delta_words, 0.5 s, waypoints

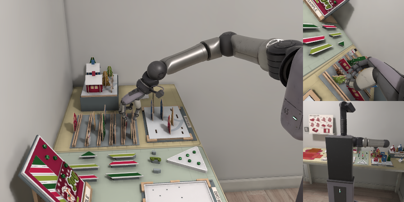R -70 530 968, 0 100 0, -99 0 -15, 14, tips 12 26 104, 20 53 106, 6 52 105, -8 34 55. Base. Camera 614, 1 43 90, 100 -1 0

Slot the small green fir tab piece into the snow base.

R right 1 down 32 tipaway 0 open 1t500500500i501501500m500500500r500500499 B500500500
